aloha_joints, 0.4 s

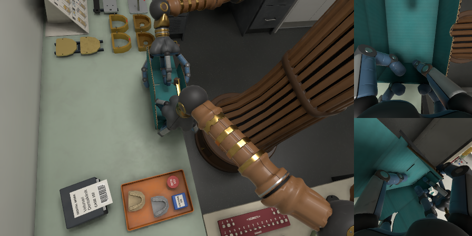R joints 68 30 -86 97 80 -78 -71, 595 -75 883, -1 80 -60, -1 60 80, 34, tips 0 -34 178, 79 13 178, 0 20 179, -87 0 179. L joints 47 69 -108 107 68 -68 109, 599 103 874, 3 -21 -98, -72 -69 13, 18, tips 0 11 184, 35 0 132, 11 -26 116, -25 5 120. Torso joints 439. Base. Camera 744 397 1624, -19 -37 -91, -97 20 12
[0.817, 1.199, -1.893, 1.864, 1.178, -1.184, 1.907, 0.09, 0.000, 0.011, 0.184, 0.035, 0.000, 0.132, 0.011, -0.026, 0.116, -0.025, 0.005, 0.120, 1.188, 0.525, -1.497, 1.688, 1.397, -1.364, -1.240, 0.17, 0.000, -0.034, 0.178, 0.079, 0.013, 0.178, 0.000, 0.020, 0.179, -0.087, 0.000, 0.179, 0.439, 0.000, 0.000, 0.000]

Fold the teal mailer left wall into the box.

[0.897, 1.179, -1.885, 1.895, 1.218, -1.096, 1.817, 0.00, 0.000, -0.029, 0.156, 0.035, 0.000, 0.132, 0.010, -0.024, 0.120, -0.032, 0.008, 0.141, 1.192, 0.513, -1.490, 1.657, 1.428, -1.366, -1.283, 0.22, 0.000, -0.042, 0.180, 0.078, 0.013, 0.178, 0.000, 0.020, 0.180, -0.082, 0.002, 0.180, 0.438, 0.000, 0.000, -0.001]
